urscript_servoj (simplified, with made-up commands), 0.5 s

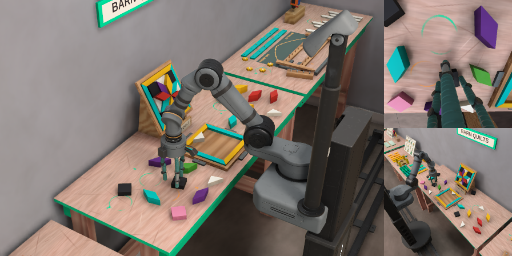R joints -1 -18 34 120 -7 30 -38, 524 111 29, 0 1 -100, 75 -66 0, 62. Torso joints 763. Base. Camera -412 1478 1377, 44 -71 -55, -85 -53 0
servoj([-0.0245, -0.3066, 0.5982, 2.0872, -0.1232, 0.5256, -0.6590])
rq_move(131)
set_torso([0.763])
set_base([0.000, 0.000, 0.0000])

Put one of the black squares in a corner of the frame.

servoj([-0.0246, -0.3063, 0.5494, 2.0795, -0.1419, 0.5915, -0.6752])
rq_move(143)
